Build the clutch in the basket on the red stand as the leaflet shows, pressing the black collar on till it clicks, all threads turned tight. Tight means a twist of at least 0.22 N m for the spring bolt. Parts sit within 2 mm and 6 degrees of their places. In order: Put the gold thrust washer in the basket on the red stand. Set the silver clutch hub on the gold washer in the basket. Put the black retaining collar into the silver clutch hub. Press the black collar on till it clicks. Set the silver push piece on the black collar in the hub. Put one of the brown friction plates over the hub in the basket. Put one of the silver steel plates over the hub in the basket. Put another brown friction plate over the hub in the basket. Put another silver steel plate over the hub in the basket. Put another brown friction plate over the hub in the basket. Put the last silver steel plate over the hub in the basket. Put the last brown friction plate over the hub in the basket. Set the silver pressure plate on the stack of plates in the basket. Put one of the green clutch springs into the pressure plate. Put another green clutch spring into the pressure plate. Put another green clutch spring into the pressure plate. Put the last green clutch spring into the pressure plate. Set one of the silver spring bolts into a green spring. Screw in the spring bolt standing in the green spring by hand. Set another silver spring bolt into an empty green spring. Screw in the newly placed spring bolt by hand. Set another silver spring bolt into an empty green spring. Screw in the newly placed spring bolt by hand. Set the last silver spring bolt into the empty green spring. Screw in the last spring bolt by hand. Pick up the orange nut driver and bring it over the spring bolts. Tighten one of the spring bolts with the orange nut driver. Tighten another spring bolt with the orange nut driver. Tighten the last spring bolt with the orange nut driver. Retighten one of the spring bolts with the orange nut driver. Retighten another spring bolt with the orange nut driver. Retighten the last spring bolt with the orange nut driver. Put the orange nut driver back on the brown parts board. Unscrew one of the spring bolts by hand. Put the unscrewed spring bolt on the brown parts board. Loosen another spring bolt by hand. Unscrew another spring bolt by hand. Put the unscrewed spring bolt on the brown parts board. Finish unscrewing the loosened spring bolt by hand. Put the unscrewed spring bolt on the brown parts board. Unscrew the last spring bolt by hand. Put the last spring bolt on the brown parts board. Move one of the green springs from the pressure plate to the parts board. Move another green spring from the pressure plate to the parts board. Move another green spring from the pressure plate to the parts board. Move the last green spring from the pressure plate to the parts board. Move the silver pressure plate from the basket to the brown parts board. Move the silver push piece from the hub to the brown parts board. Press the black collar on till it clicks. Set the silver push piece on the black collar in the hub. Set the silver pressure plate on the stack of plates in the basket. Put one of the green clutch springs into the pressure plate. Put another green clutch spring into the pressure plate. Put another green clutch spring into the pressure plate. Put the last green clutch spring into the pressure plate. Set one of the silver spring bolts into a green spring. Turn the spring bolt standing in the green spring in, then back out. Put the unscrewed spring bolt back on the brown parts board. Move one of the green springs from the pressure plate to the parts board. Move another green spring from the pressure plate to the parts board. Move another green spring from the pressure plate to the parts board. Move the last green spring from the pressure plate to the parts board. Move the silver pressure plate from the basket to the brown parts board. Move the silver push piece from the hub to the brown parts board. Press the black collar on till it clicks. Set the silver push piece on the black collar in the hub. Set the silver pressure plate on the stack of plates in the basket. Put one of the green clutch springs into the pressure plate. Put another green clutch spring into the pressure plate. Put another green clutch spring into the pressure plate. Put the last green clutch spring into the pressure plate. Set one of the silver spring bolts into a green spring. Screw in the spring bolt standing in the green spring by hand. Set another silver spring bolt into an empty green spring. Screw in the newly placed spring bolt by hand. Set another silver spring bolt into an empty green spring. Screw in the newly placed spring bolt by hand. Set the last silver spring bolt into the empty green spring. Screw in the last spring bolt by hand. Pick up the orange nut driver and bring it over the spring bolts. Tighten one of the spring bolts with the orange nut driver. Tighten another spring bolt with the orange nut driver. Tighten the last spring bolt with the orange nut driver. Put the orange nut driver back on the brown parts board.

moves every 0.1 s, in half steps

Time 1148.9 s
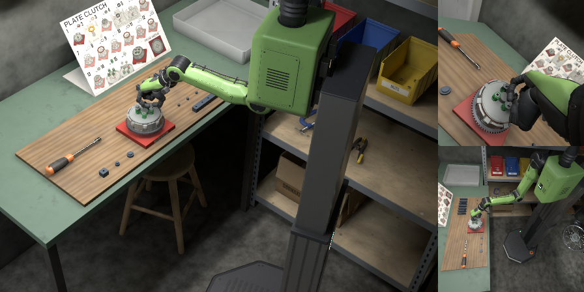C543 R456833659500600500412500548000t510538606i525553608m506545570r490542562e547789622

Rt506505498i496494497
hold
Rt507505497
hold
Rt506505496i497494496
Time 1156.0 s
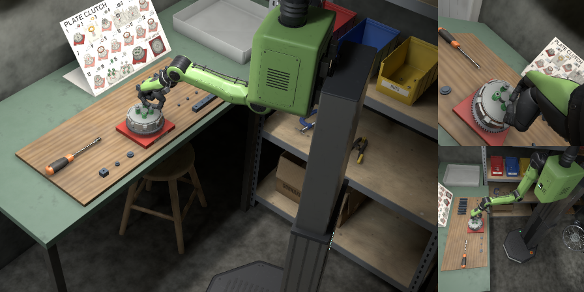C543 R457833658500600500412500548004t519533606i519557608m506545570r490542562e547789622

Rt494500500i505502500
R500500502t490501500i508499500
Rt491502500i507497500
Rt496503500i503495500
Rt503506499i498493498
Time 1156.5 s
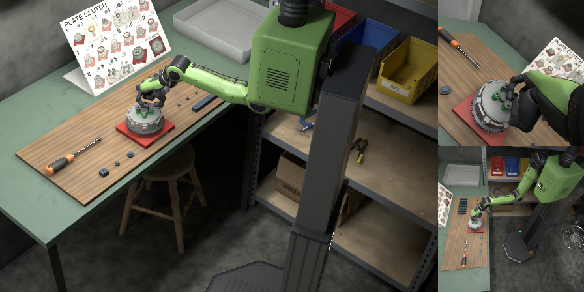C543 R457833659500600500412500548000t508535606i527555608m506545570r490542562e547789622

Rt506509498i495491497
Rt507507499i495492497
hold
Rt506505498i496494496
Rt506505497
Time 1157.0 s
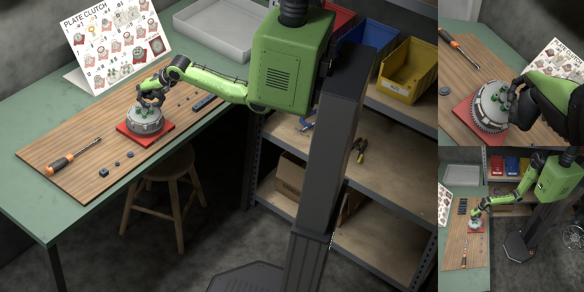C543 R456833659499600500412499548000t512537607i524553609m506545570r490542562e547789622

Rt507506496
hold
Rt507506496i497494496
hold
Rt507506496
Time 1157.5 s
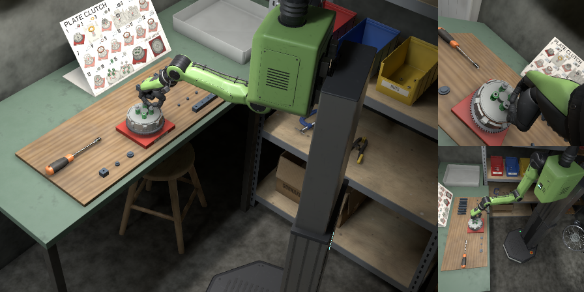C543 R457833659500600500412500548000t514536606i519552608m506545570r490542562e547789622

Rt504498500i499503501
Rt504497500i499505501
Rt504496500i499508501
Rt501498500i500506501
Rt496499500i504502500
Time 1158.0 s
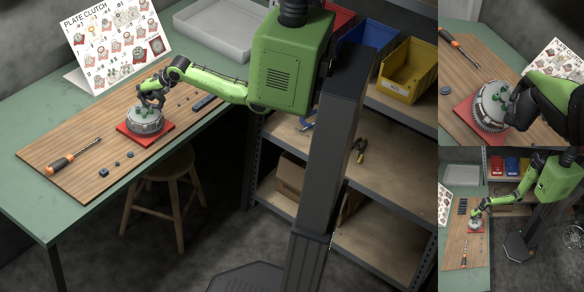C543 R456833658500600500412500548004t518532606i519559608m506545570r490542562e547789622

Rt492501500i508499500
Rt491502500i508497500
Rt494503500i504496500
Rt500505499i500494499
Rt505508498i496492497
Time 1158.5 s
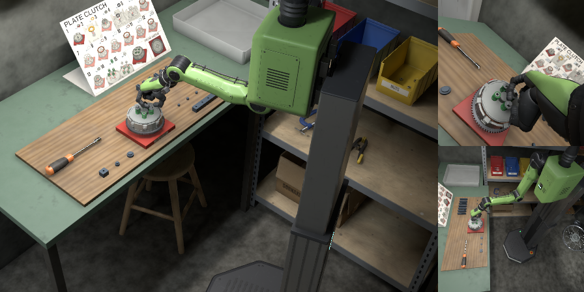C543 R457833659500600500412500548000t509537606i526553608m506545570r490542562e547789622

Rt507508497i495491496
Rt506505499i496494497
hold
Rt506505498i495494496
Rt507505497
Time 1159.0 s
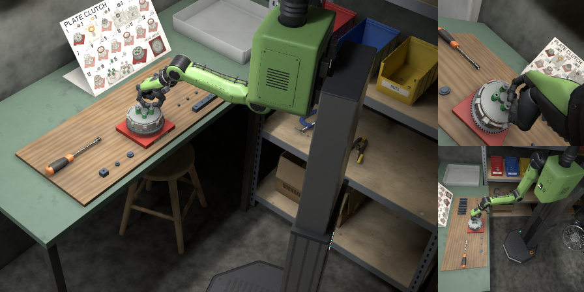C543 R456833659500600500412500548000t512537607i523553609m506545570r490542562e547789622

Rt507505496
Ri499494496
Rt507506496i499495496
hold
Ri499495497
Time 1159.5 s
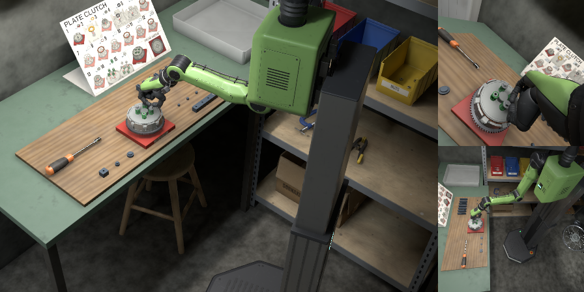C543 R457833659500600500412500548000t514537606i520552607m506545570r490542562e547789622

Rt504497500i498504501
Rt505496500i499507501
Rt504496500
Rt499498500i502504501
Rt493500500i506500500
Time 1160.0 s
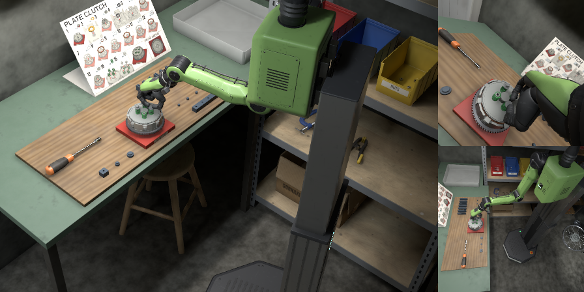C543 R456833658500600500412500548004t517532606i520559608m506545570r490542562e547789622

Rt490501500i508498500
Rt492502500i506497500
Rt498504500i502495500
Rt503507499i497492498
Rt506509497i495491496
